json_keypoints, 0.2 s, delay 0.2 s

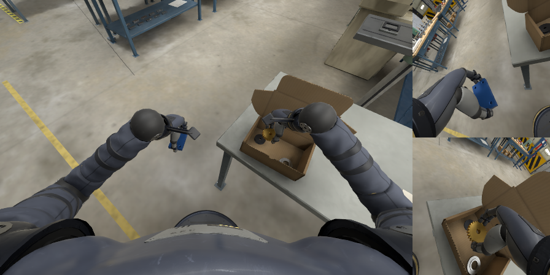R 443 -241 943, -7 0 -100, 100 0 -7, 49, tips 16 13 124, 24 78 126, 6 76 125, -10 43 56, -22 42 51. L 418 99 943, -7 2 -100, -98 21 7, 75, tips 15 -3 125, 23 -93 126, 6 -93 125, -10 -42 56, -22 -42 51. Base. Head 0 59. Camera 120 0 1440, 52 0 -85, 0 -100 0
{"right": {"points": [451.4, -241.0, 1063.1, 408.4, -241.0, 945.9, 477.1, -241.1, 940.9], "thumb": [15.7, 12.9, 124.5], "index": [23.8, 77.6, 125.6], "middle": [6.3, 76.1, 125.0], "ring": [-10.0, 43.0, 56.1], "little": [-22.0, 42.2, 50.9]}, "left": {"points": [426.3, 97.0, 1062.3, 371.3, 108.9, 946.1, 464.0, 89.0, 939.1], "thumb": [14.8, -2.8, 124.7], "index": [23.3, -92.9, 125.7], "middle": [5.9, -92.8, 125.3], "ring": [-10.0, -42.5, 56.1], "little": [-21.8, -41.7, 51.3]}, "base": [0.0, 0.0, 0.000], "head": [0.001, 1.023]}

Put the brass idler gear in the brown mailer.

{"right": {"points": [449.7, -241.9, 1064.3, 414.4, -241.9, 946.5, 468.3, -241.9, 942.7], "thumb": [16.3, 31.1, 122.2], "index": [22.8, 68.4, 124.3], "middle": [6.2, 67.1, 123.0], "ring": [-10.1, 42.8, 56.0], "little": [-21.5, 41.8, 51.2]}, "left": {"points": [425.1, 96.0, 1063.3, 377.6, 106.3, 946.5, 455.7, 89.6, 940.7], "thumb": [14.9, -20.1, 124.7], "index": [22.8, -84.6, 126.5], "middle": [5.8, -83.8, 125.0], "ring": [-10.4, -42.0, 56.6], "little": [-21.2, -40.8, 52.0]}, "base": [1.2, -0.1, -0.241], "head": [0.000, 1.023]}
